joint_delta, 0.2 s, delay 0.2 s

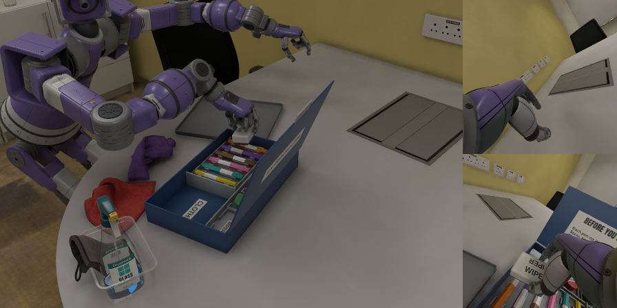R joints 113 29 -82 105 43 -77 82, 596 -9 127, 9 17 -98, 100 -4 9, 29, tips 15 16 125, 15 76 125, 6 45 63, -10 42 56. L joints 103 72 -68 87 45 -41 46, 661 474 168, 39 11 -92, -89 -24 -40, 27, tips 15 -18 125, 15 -76 126, 6 -44 74, -10 -40 66. Torso joints 317. Base. Camera 966 -1147 847, -28 78 -56, 95 32 -4

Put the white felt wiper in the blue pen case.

R485647511558494553467485t501515498i501486498m500500500r500500500 L500500500500499499501500t500500500i500500500m500500500r500500500 B500500500
